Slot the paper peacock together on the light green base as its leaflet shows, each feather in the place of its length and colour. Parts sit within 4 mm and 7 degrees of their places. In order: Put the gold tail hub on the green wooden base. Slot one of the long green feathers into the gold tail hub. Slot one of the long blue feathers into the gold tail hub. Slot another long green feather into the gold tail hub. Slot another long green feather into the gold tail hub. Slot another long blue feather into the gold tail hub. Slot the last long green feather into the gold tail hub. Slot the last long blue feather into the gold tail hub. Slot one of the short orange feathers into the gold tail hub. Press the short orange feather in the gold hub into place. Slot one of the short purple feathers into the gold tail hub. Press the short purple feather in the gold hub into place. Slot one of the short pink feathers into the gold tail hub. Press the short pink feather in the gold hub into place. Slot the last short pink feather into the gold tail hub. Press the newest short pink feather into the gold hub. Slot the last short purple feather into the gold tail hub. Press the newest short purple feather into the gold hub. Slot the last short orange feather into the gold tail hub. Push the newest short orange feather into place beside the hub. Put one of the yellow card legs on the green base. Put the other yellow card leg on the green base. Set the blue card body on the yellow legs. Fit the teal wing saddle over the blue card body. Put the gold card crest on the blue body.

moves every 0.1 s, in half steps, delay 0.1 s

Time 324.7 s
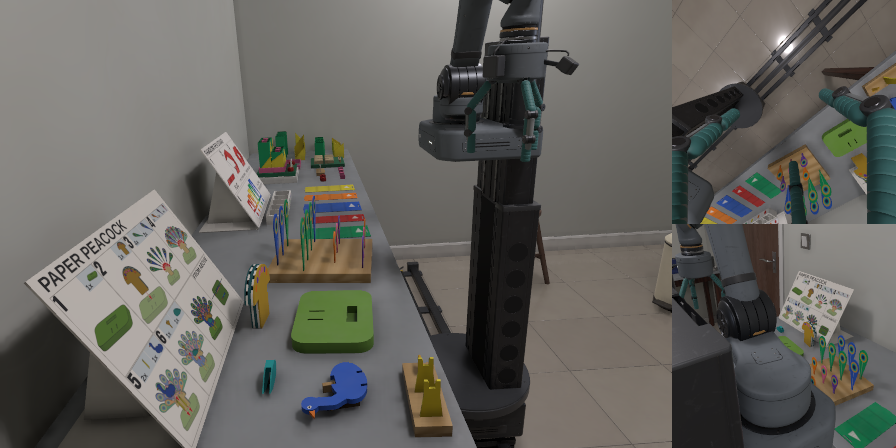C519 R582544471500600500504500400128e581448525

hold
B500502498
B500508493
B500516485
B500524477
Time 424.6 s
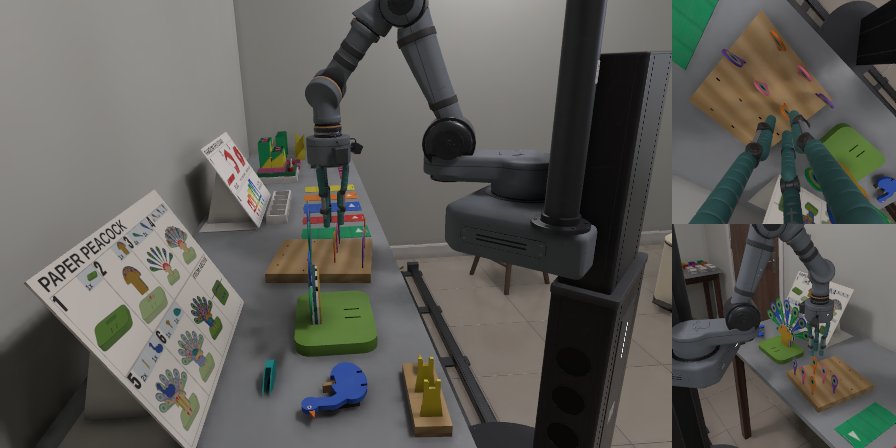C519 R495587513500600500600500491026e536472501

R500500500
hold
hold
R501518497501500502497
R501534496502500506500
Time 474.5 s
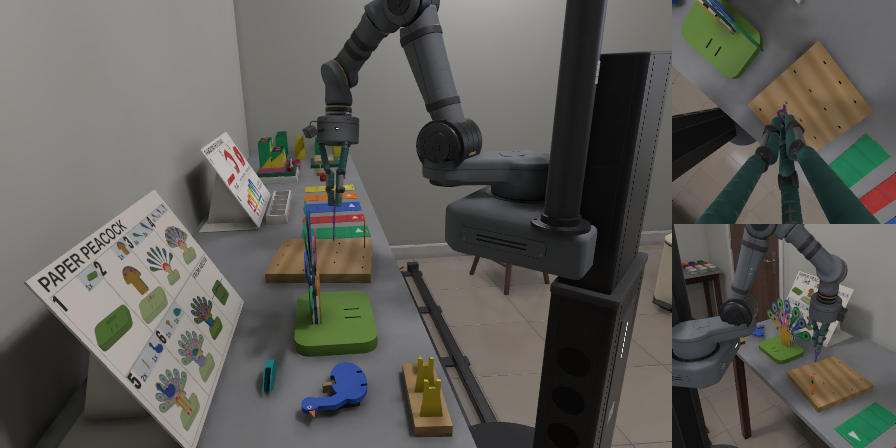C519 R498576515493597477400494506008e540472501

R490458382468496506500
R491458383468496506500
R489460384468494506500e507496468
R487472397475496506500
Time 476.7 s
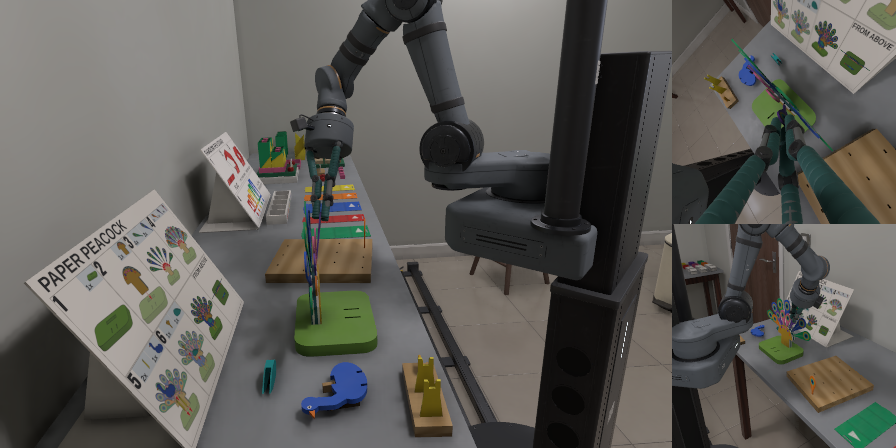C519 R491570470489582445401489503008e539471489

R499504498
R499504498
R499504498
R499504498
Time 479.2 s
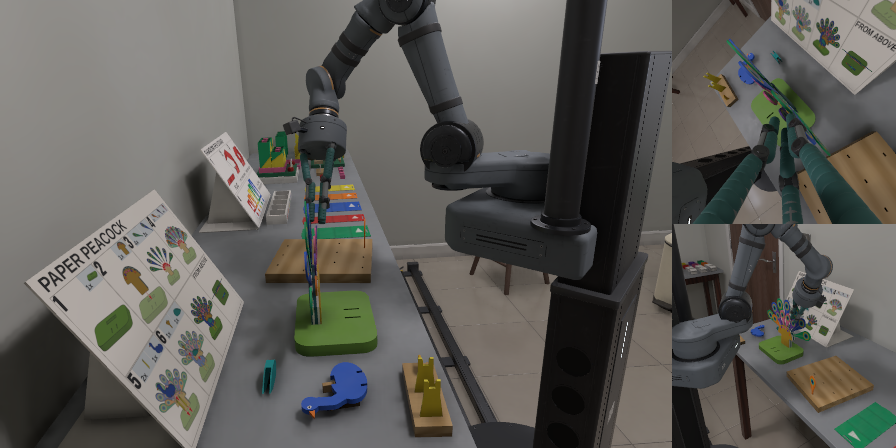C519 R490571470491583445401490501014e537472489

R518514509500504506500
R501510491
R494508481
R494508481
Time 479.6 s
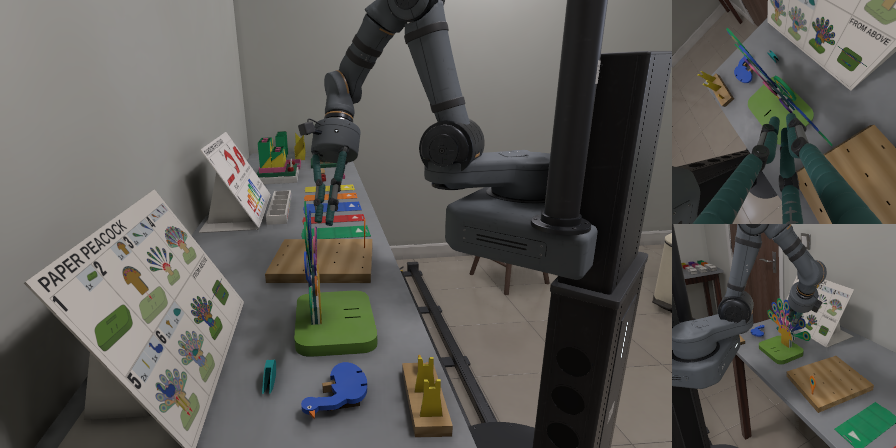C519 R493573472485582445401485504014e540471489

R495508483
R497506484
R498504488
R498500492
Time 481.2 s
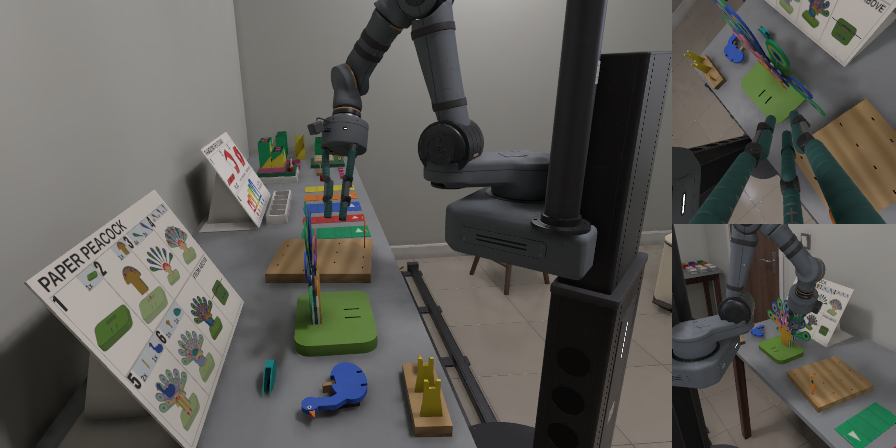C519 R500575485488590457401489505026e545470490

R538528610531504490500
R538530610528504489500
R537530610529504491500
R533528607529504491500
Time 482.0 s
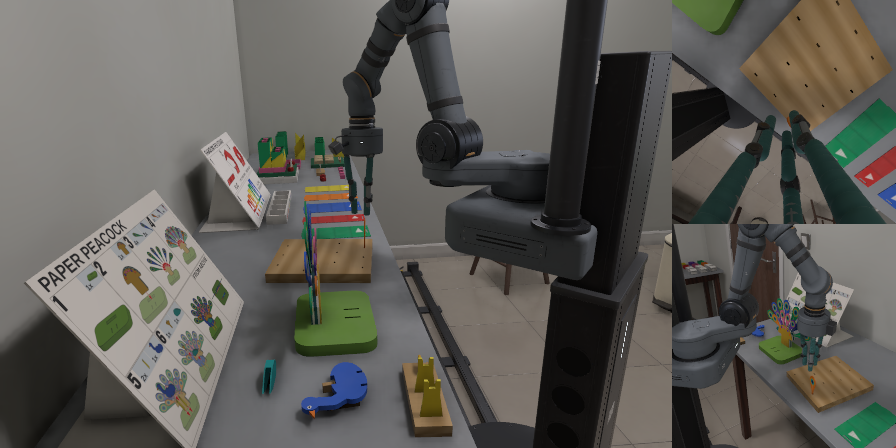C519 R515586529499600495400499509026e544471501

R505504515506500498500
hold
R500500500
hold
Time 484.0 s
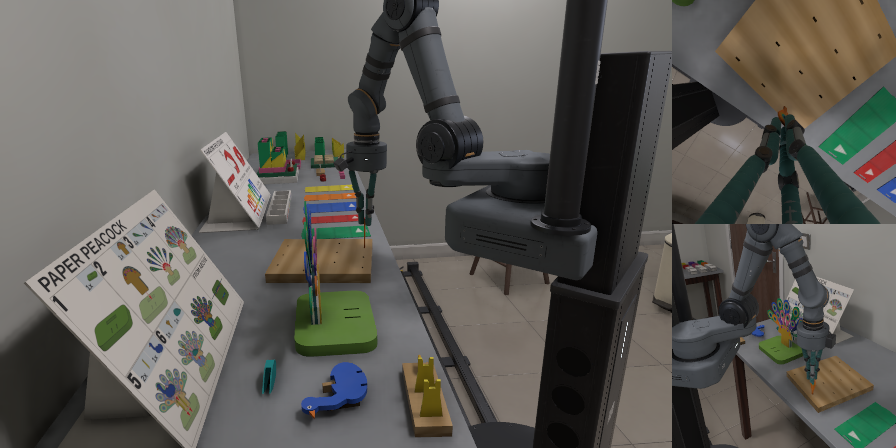C519 R517595534497600501400497510008e540473506

hold
hold
R502478499
R498458494498500501500
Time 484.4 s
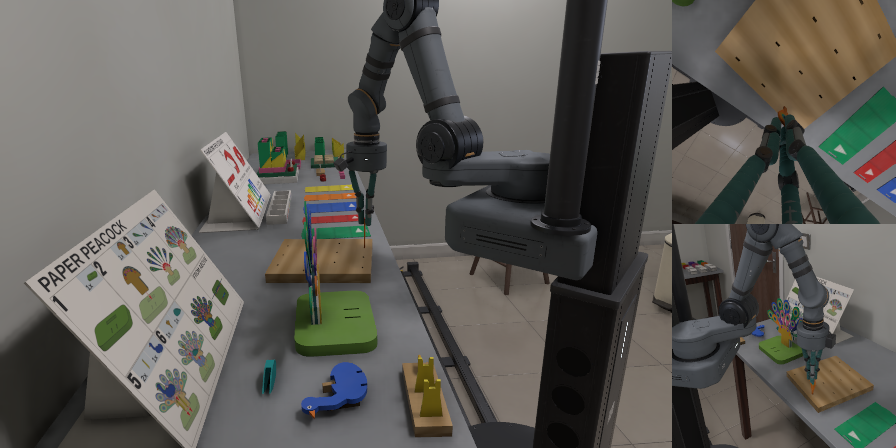C519 R517595534497600501400497510008e540473506

R484454469482498502500
R471460440463496503500
R456468419447494506500
R449472405439494506500
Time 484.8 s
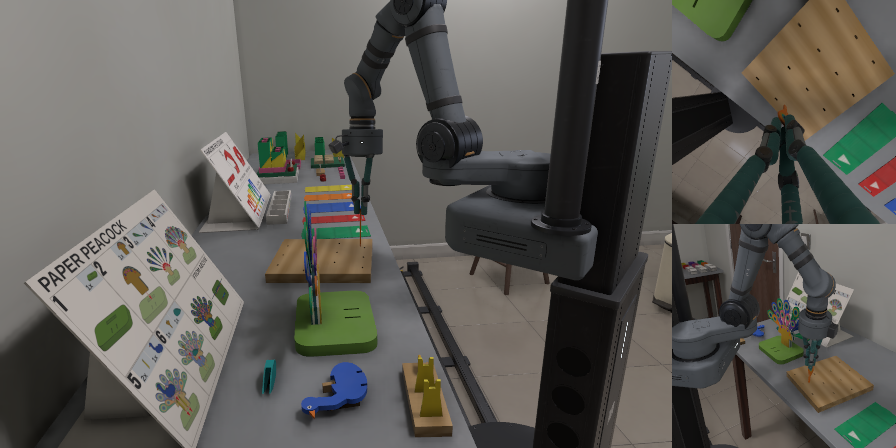C519 R513585525496598483400497508007e544471504

R446472402438496509500
R446472400436496510500
R449472403437496511500
R450474407440496510500
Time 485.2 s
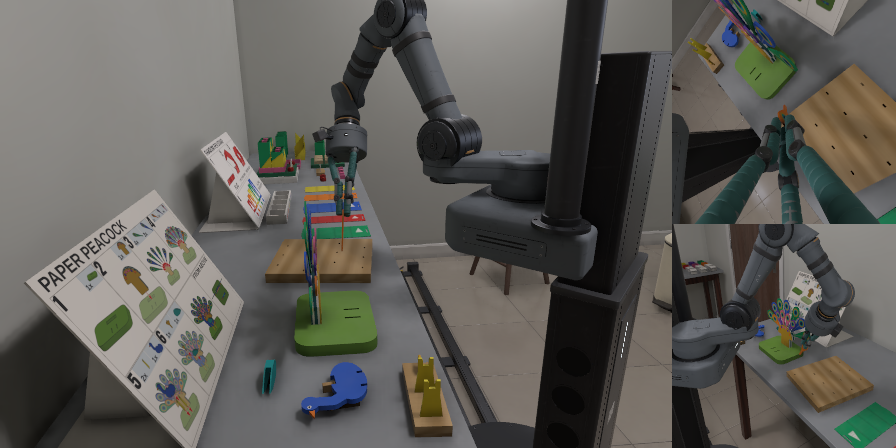C519 R502579504493580441400495506007e536476516

R457484415452498509500
R463496428464500507500
R474508445478500505500
R484514463
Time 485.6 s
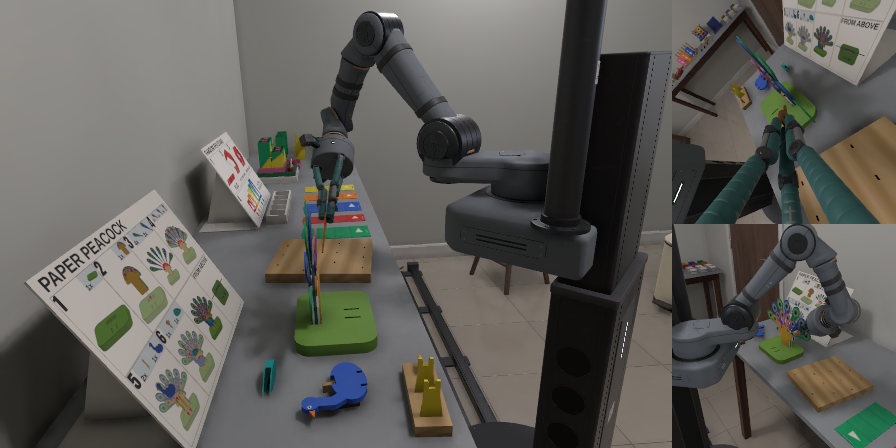C519 R493577487491558419400492506007e525485524

R493512477
R500510487
R502506493
R501504496
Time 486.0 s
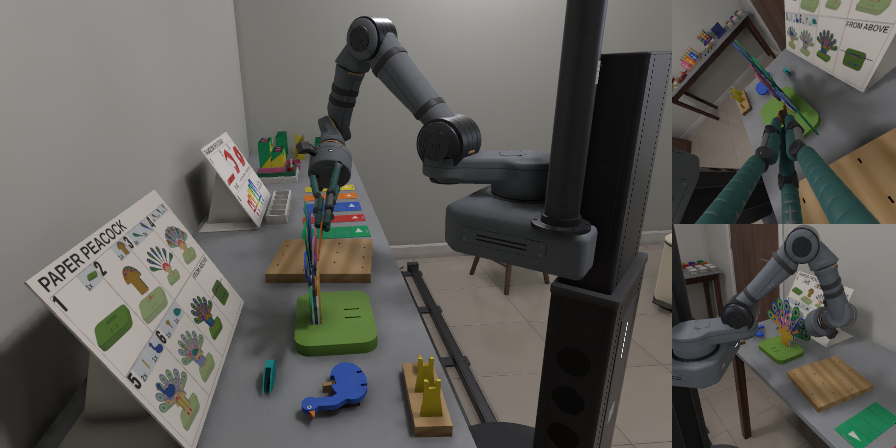C519 R492579482490556418401492506007e522487523

R499502496
hold
hold
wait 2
R499502496
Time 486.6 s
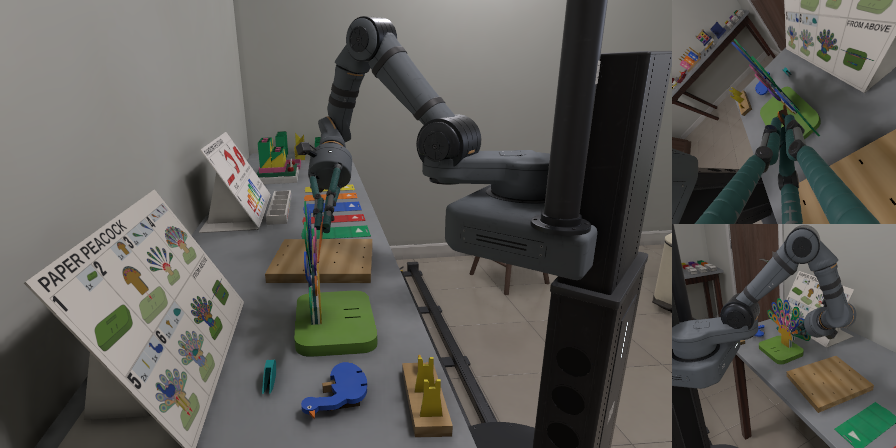C519 R492580482490556418401492506007e521487523

R498504494
R496504493
R496504493
R498504494
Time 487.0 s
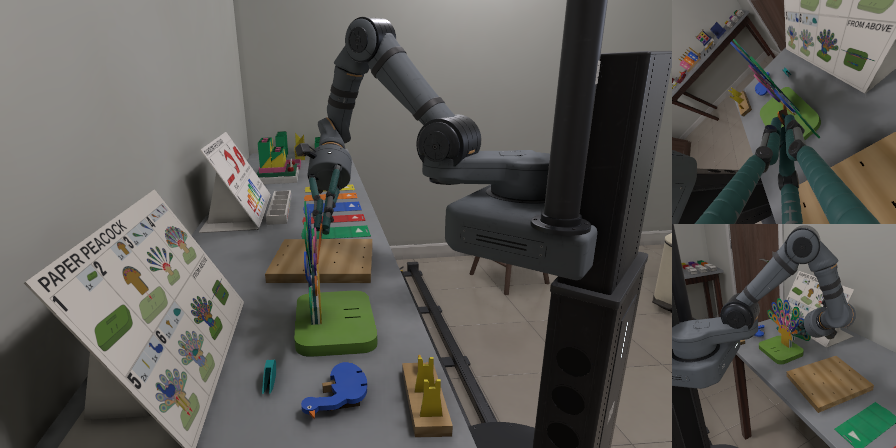C519 R491580481490556418401492506007e521488522

R501504496
R501504496
R499502496
R499502496
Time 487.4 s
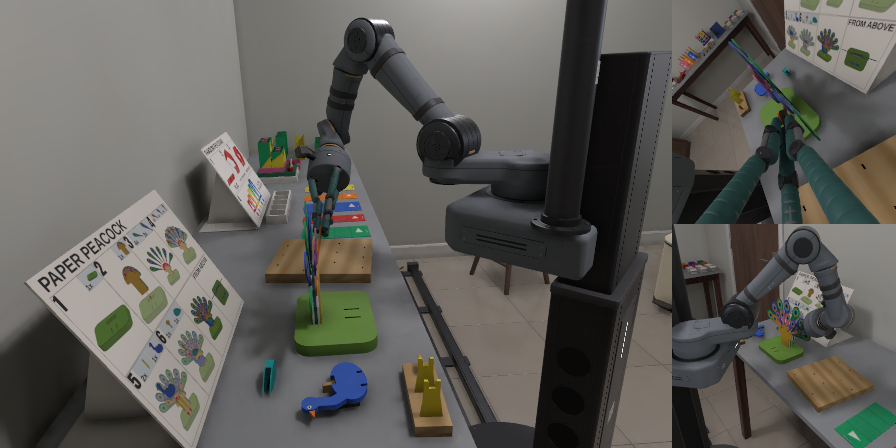C519 R491581480490556418401492506007e520488522

R499502496
R501502496
R501504496
R501504496
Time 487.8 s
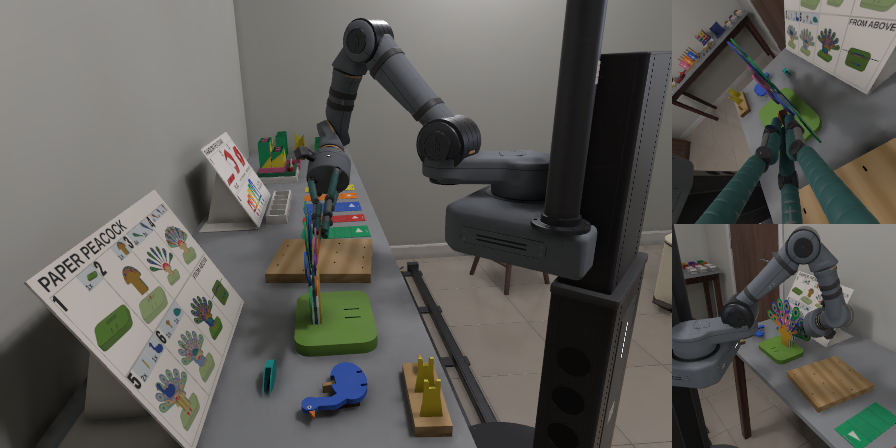C519 R491582479490556418401492506007e519488521

hold
hold
R500500500
hold
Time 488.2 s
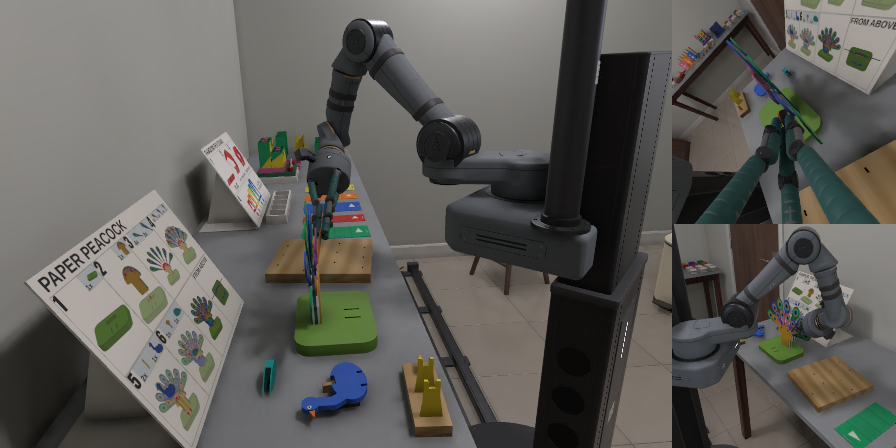C519 R491582478490556418401492506007e519488521

hold
R492502496500494494500
R485504492500488492500
R487506492500488494500
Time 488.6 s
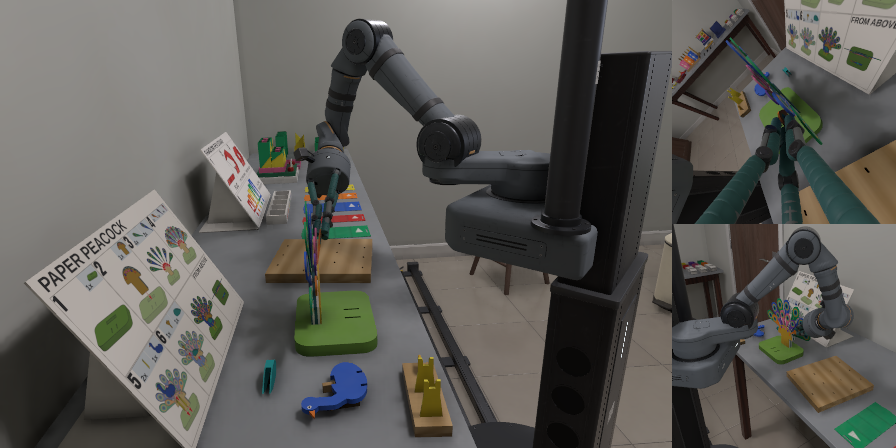C519 R490582478492557418400493505007e518489521

R494504494501494496506
hold
hold
R500502500
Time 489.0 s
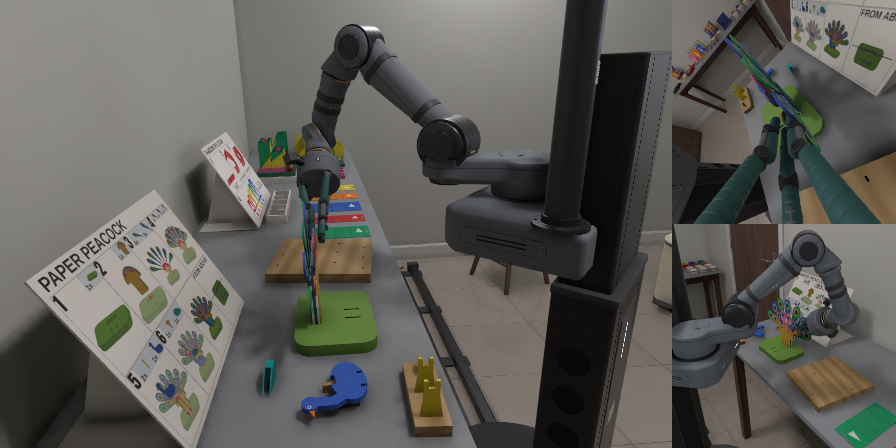C519 R489583476499557418400497499014e514491519

R500500500
R500494508500502500500
R501488516501504502500
R502488520502508506500
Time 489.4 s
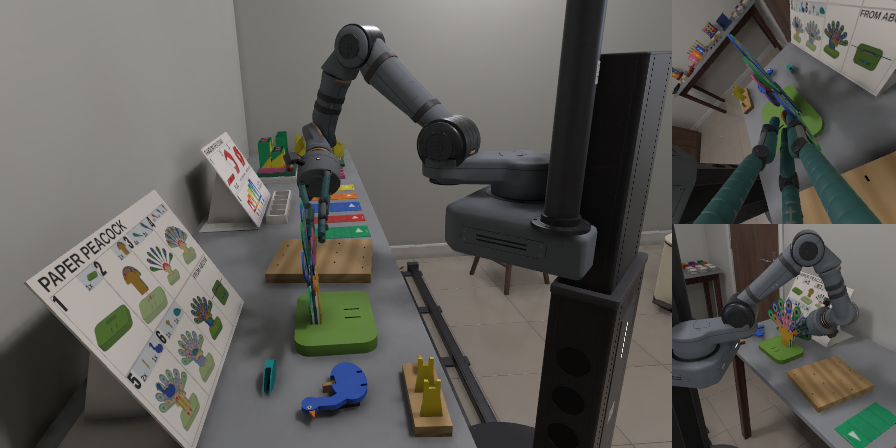C519 R489583477499557418400497500014e515491519

R507492517500510506500
R520508517499510509500
R526522517499510509500
R516518505
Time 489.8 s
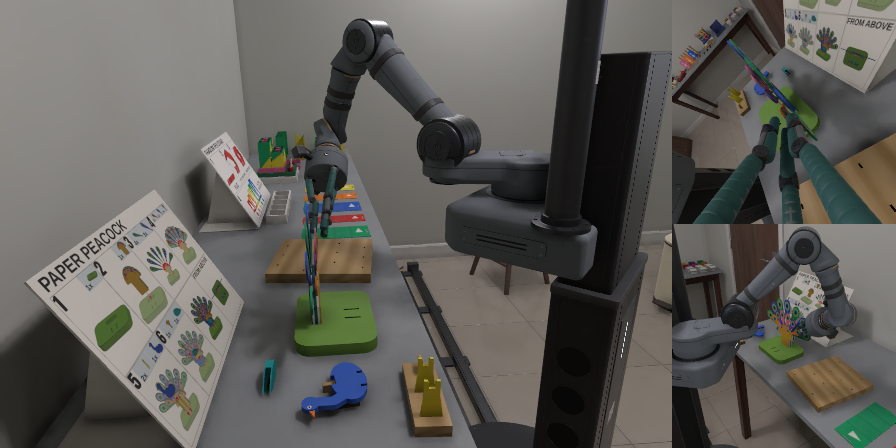C519 R491582481490557418401492506014e520488523

R503506489500502500500
R493500479
R493500479502500499500
R496500480
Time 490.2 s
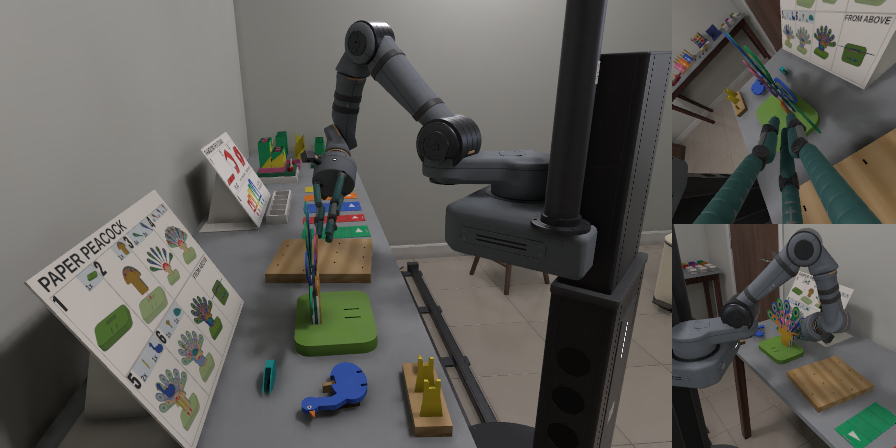C519 R492584480486556418401490510014e520489524

R497502478
R496502480
R498500488
hold
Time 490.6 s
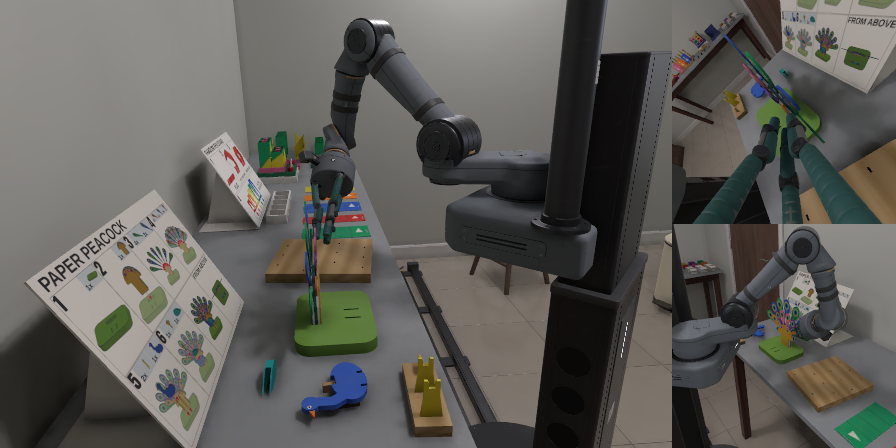C519 R491584477486557419401490510014e520488521

hold
hold
R511490513
R519474526
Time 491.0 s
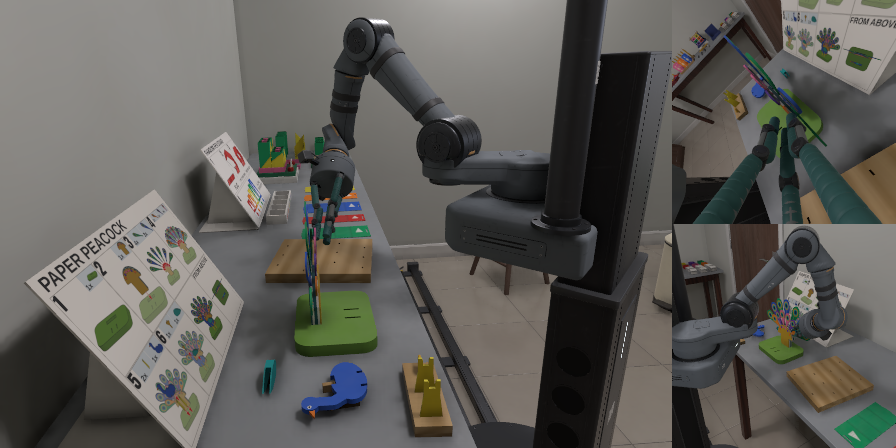C519 R491584476487557419401490509014e520488520

R517448522
R510428512e541462470
R503424503
R499432498
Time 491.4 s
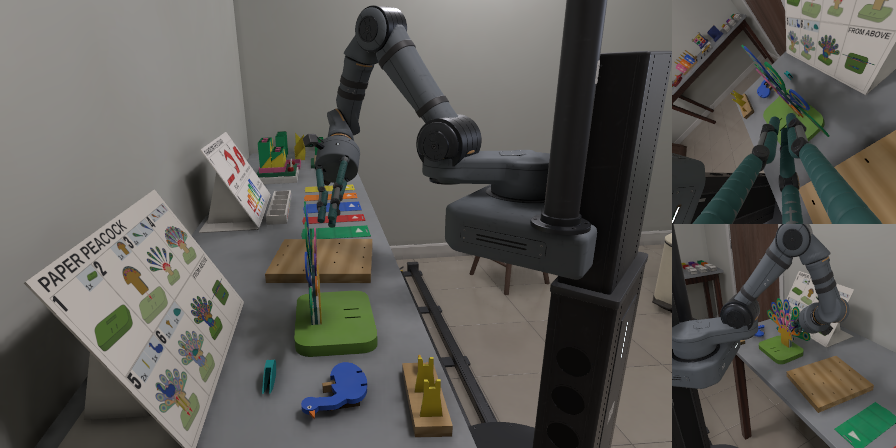C519 R494571480486557419401490510014e530479516

R500448500
R500464500
R497482499
R499494498
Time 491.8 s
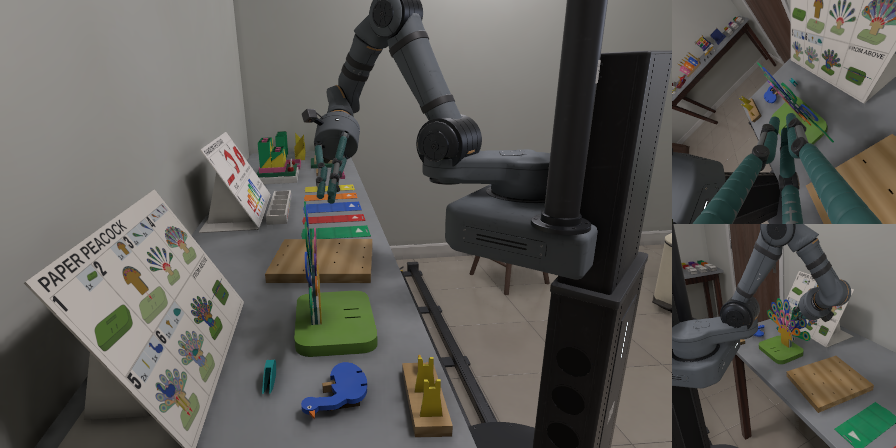C519 R495561480486557419401490510014e534476512

hold
hold
hold
B498502498
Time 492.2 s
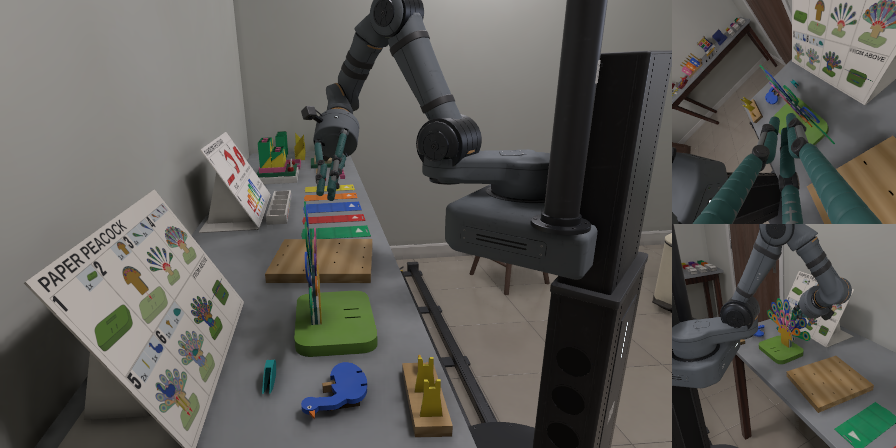C519 R495561480487557419401490509014e534476512

B494506494
R500500500 B489510489
B485515484
B481519480
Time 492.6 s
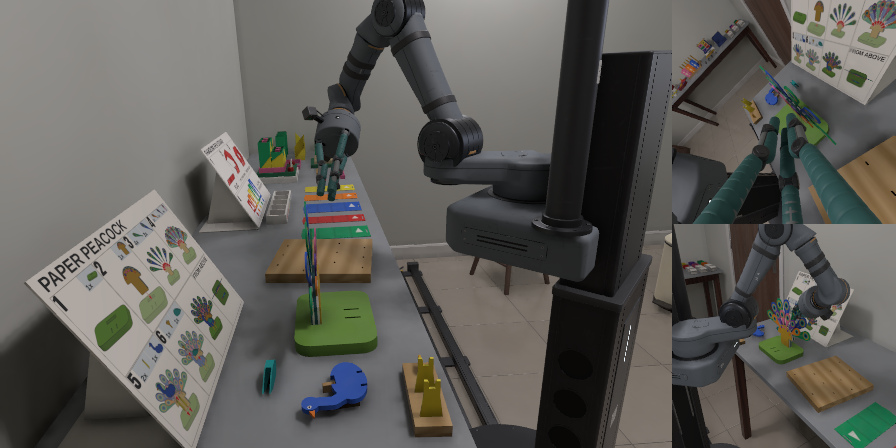C519 R495561479485556419401490511014e535476510

B476523476
B472526473
B467529469
B463532465
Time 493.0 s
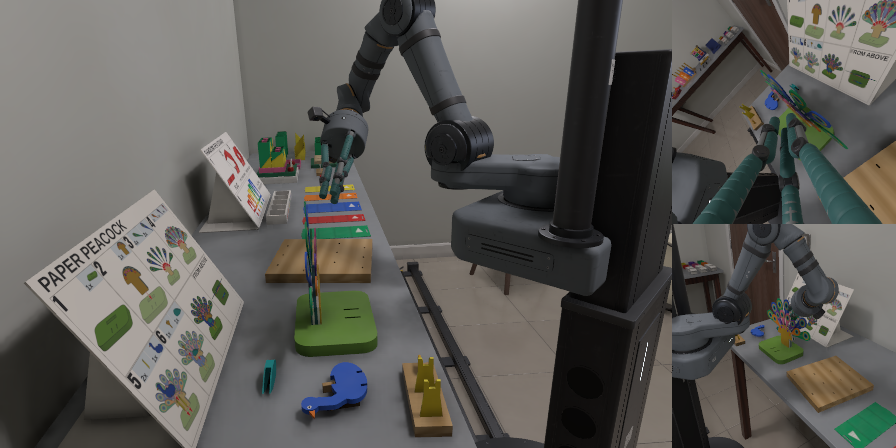C519 R497561473479556420402490518014e539476502

B458534462
B454535460
B450537457
B446536455
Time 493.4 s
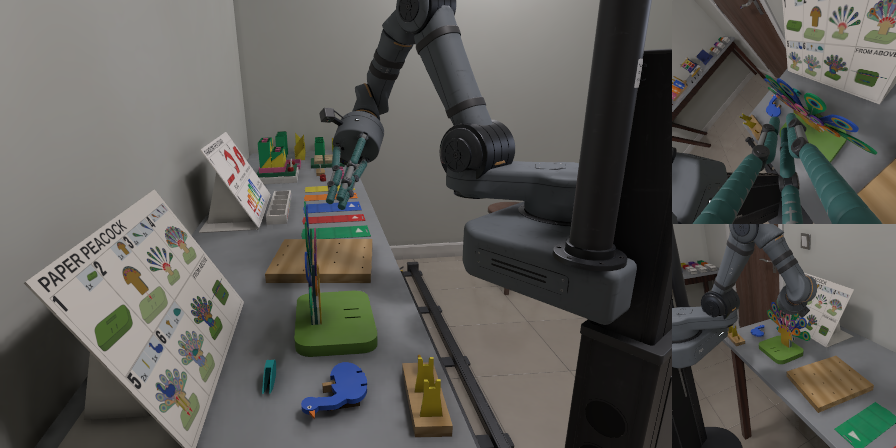C519 R501561462470556423405490529014e546476486

B442536454
B440536452
B437533451
B435530451
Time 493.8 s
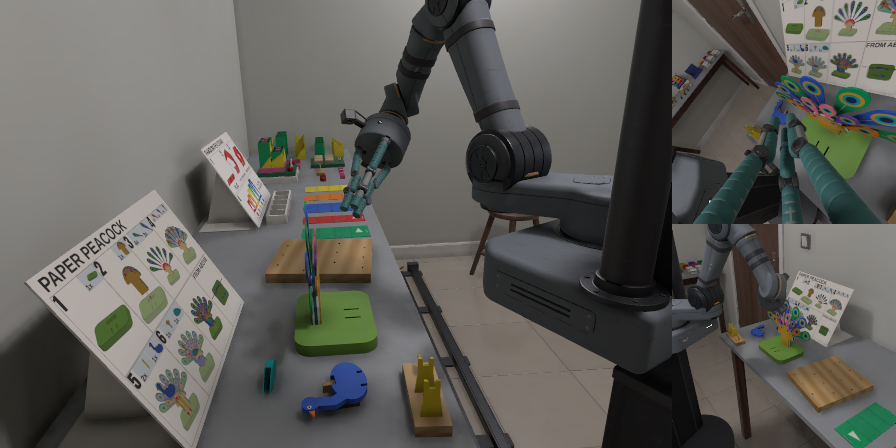C519 R508561447460556428410490542014e556476465

B434529451
B434527452
B435523453
B436520453
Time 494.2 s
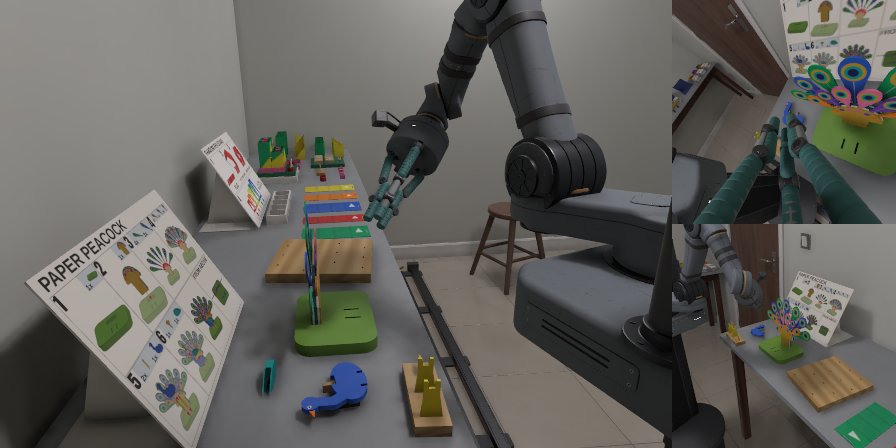C519 R517561431449557435417490555014e567476441

B438517455
B440514458
B444511460
B448508462
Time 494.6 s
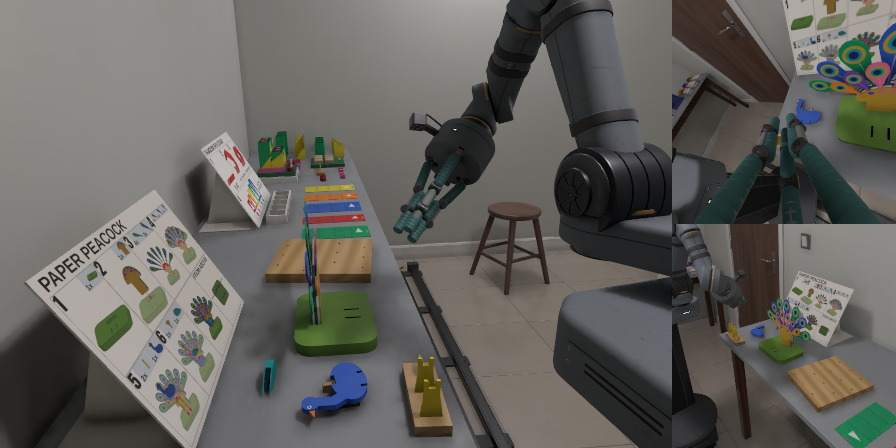C519 R528561415441557442426490566014e579476417

B452506465
B457505469
B463503473
B469502477
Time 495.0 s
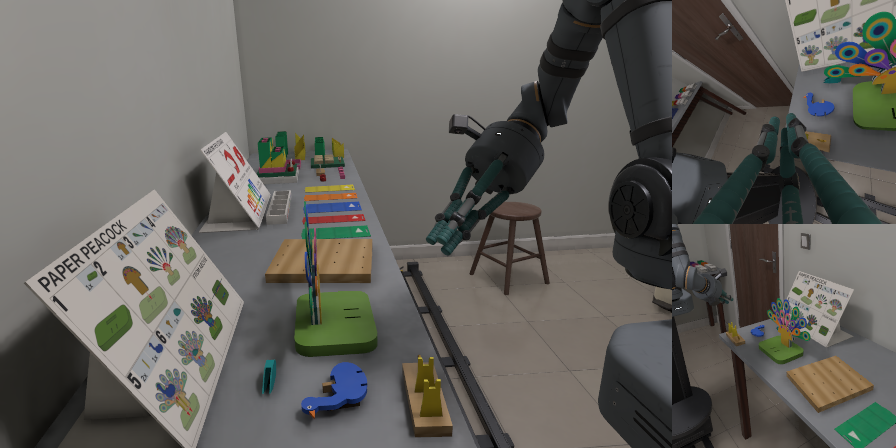C519 R538561402435557449433490574014e589476399

B474501481
B480500486
B486500490
B492500494
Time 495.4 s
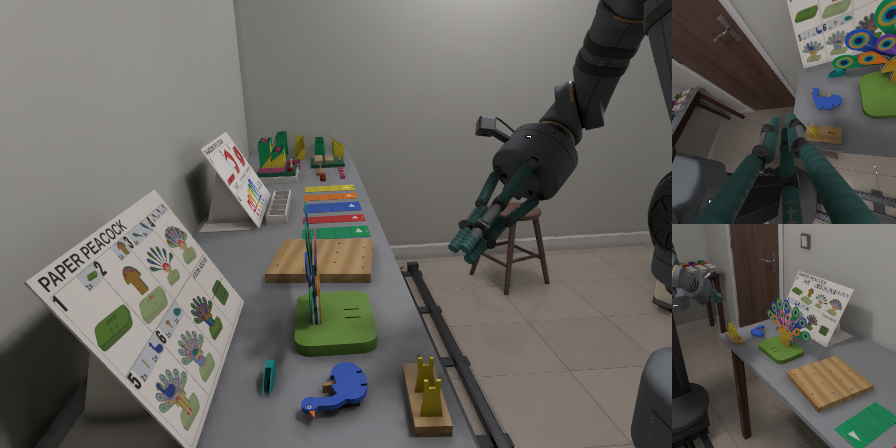C519 R544561394432557453438490578014e594476389

hold
hold
R496506501511492503504
R494514500525484507510
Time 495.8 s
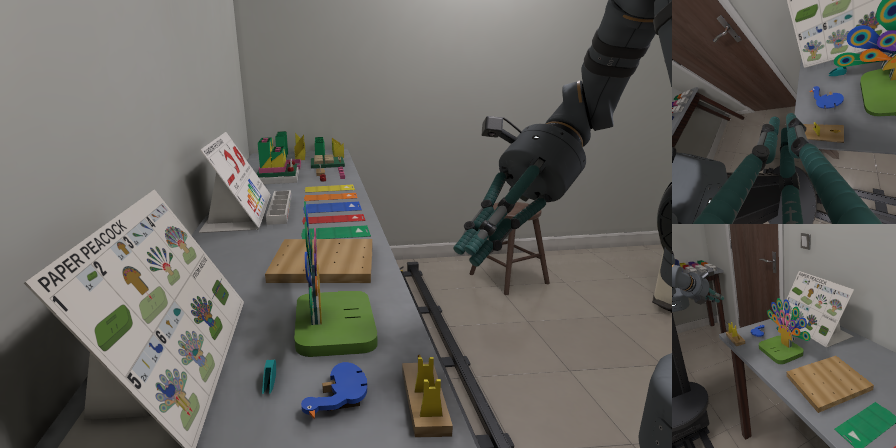C519 R544561393432557454439490578014e595476387

R489522497538476509500
R487526500547468510510
R487528500554462510500
R485530500553460509500
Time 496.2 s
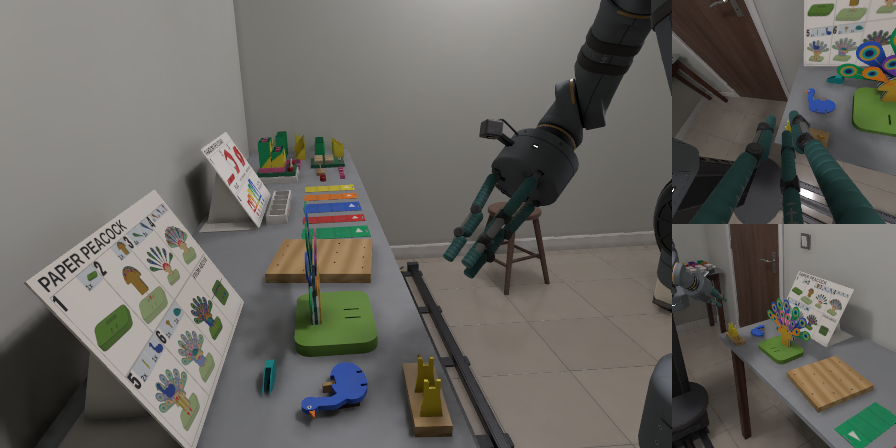C519 R542565393436564458428467561027e592475384

R485530500552458507500
R485530498550456507500
R485530500548456506500
R487530500547454504500
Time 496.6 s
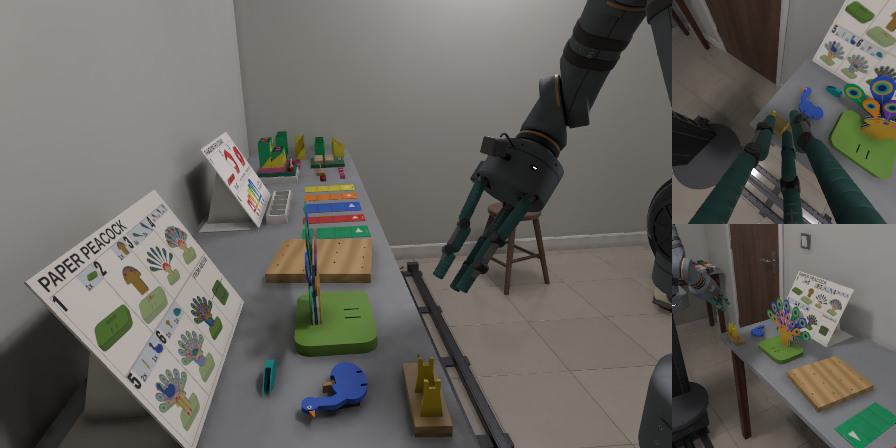C519 R539572393443575466418446517027e587473378

R487528500547452504500
R485528500547450502500
R485528500544450501500
R485530500541450498500
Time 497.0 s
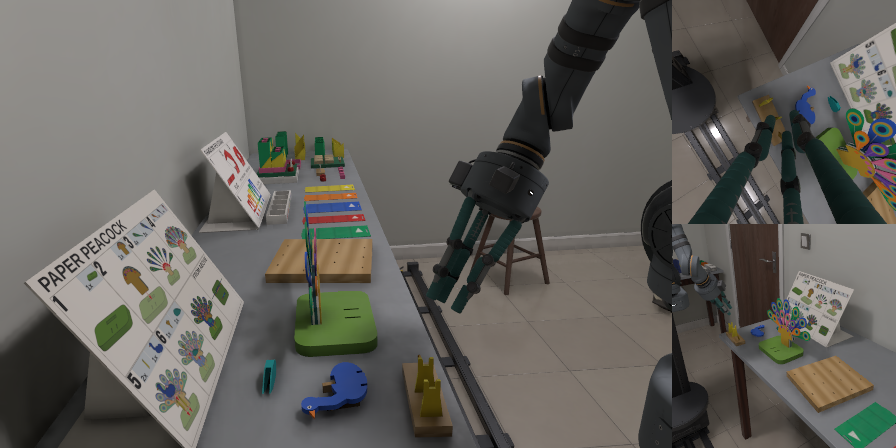C519 R536578393452584475423446467027e582472373

R487530500541448496500
R487528500541446496500
R485528500538446494500
R485528500536446493500
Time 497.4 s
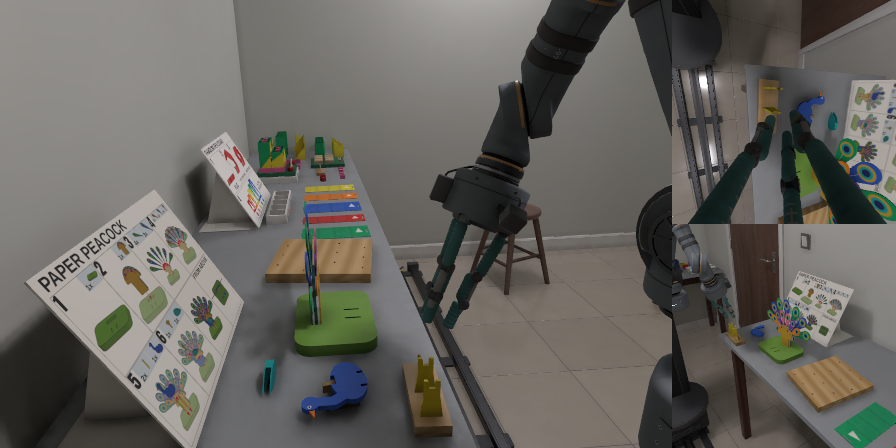C519 R533585393461591485444464425027e576472369

R487528500533446492500
R487526500531448490500
R489522499527454492500
R492518500520464492500
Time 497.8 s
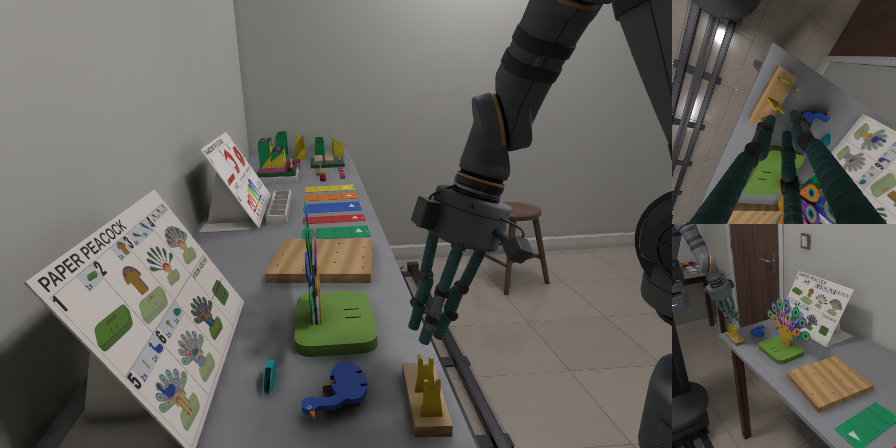C519 R530591393471596495479488403027e570473367

R496510501513478494500
R498506501506490498500
R499502498502496499500
hold
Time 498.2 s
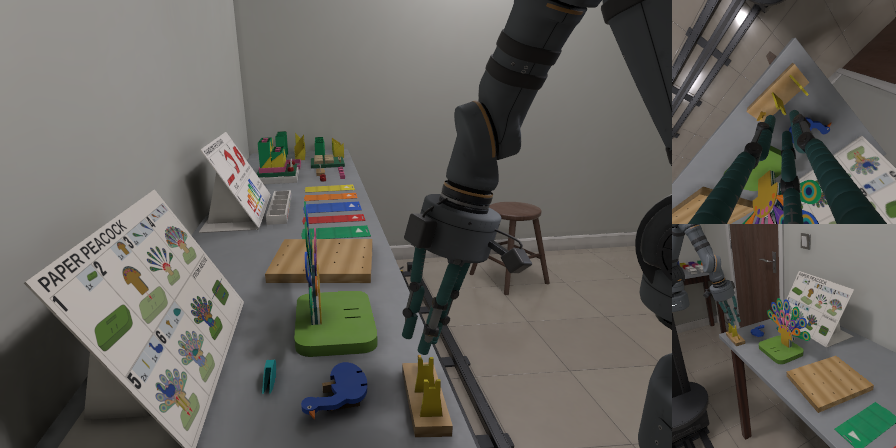C519 R529594393475597500498500400027e567474366

hold
R500500500500500500500
hold
hold
R504516499
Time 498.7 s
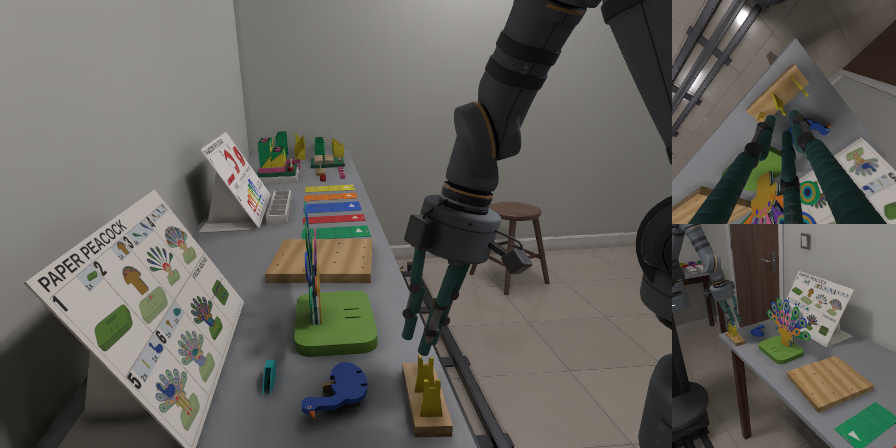C519 R529594393476597500499500400027e567474366

R506534498503500501497
R506544500
R504544501
R503540501
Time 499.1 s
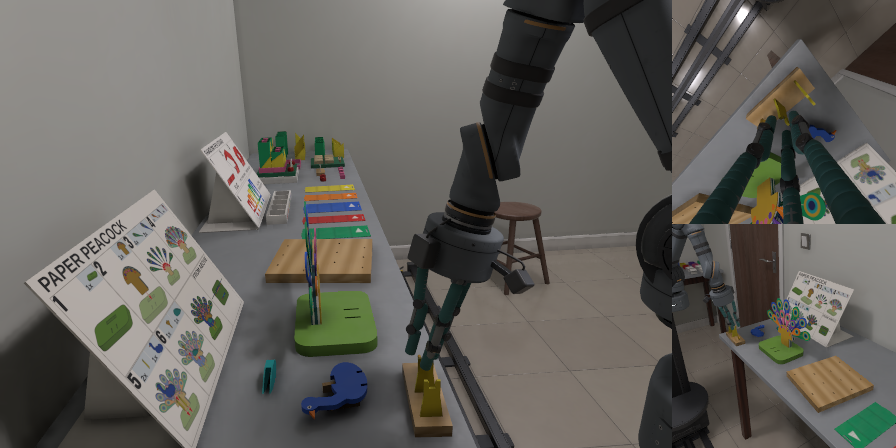C519 R530601393475597501499501400024e564476370

R502530499
R500516500
hold
hold
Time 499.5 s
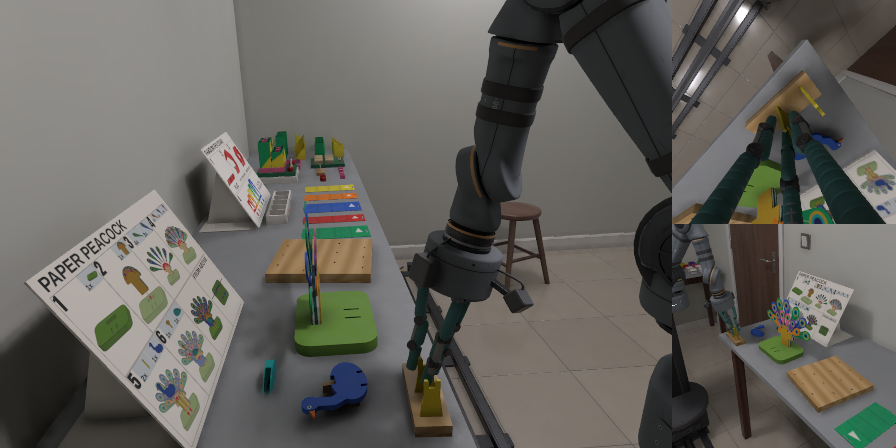C519 R530607393475597501499501400024e560480374

R500500500500502500495
hold
hold
hold
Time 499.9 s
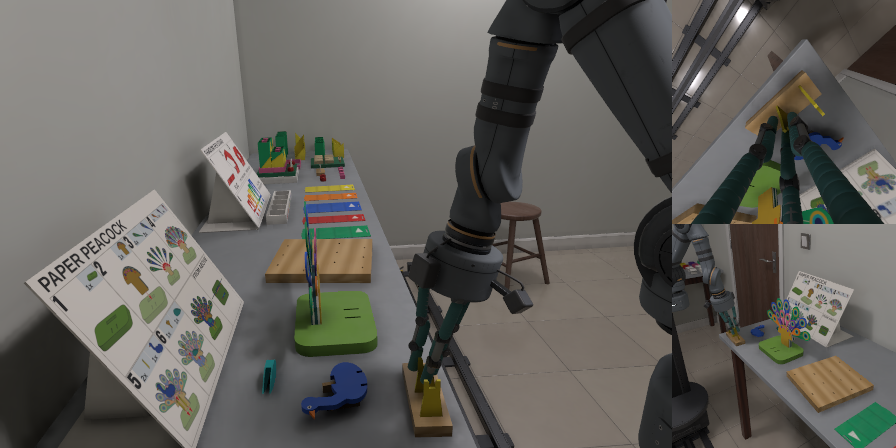C519 R530607393475597501498501400019e560480374

R500498500500500500488
hold
R500500500
hold
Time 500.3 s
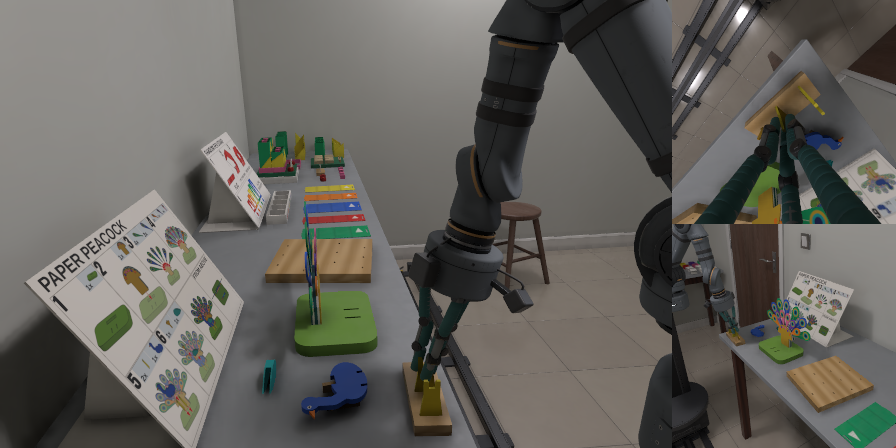C519 R530606393475597501498501400010e560480374

hold
R500500500500500500497
hold
hold
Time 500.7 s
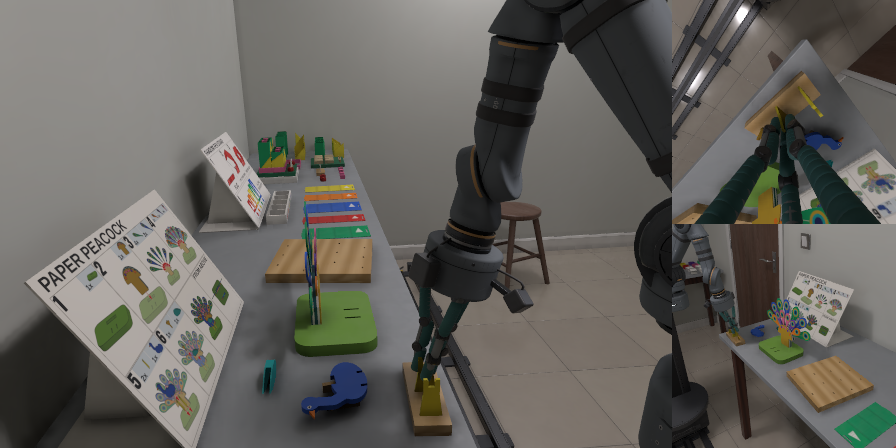C519 R530606393475597501498501400009e560480374

hold
hold
hold
hold
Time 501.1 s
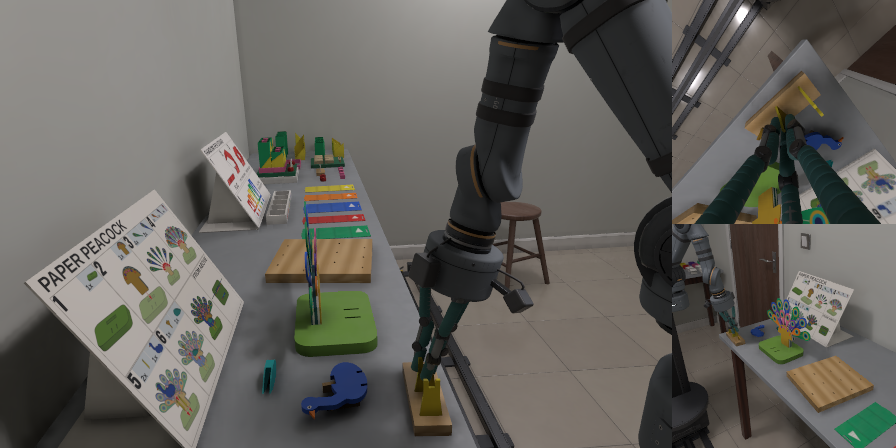C519 R530606393475597501498501400009e560480374

R498476501
R495452506
R490440522500498500500
R485436538
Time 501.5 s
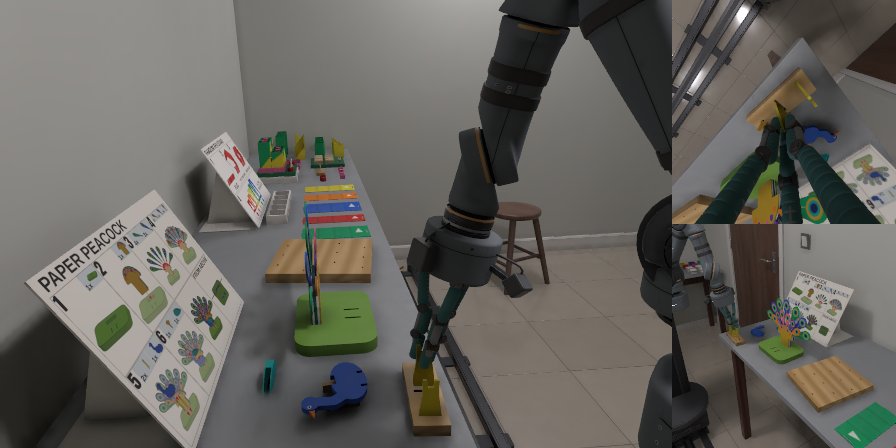C519 R529600394475597501498501400009e563477372

R478442557
R467460584497498499500
R459480603
R455498611500496500500
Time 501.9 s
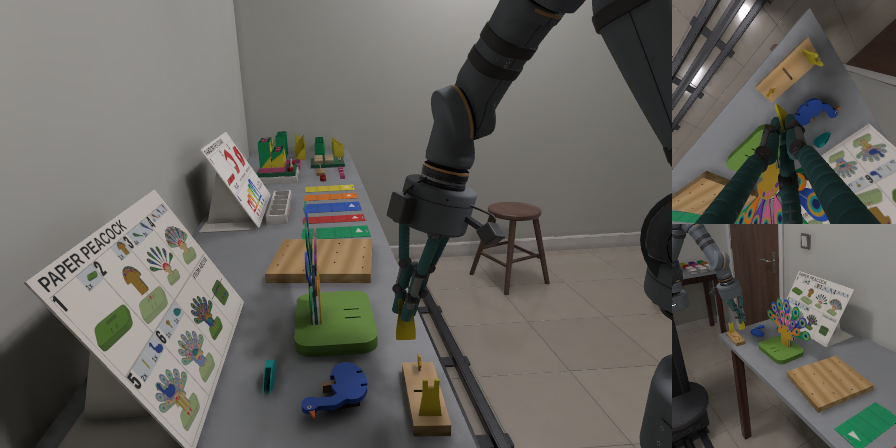C519 R523589409476597500500500400009e567475372

R454510609
R454514609501496502500
R454514609501496502500
R456514602
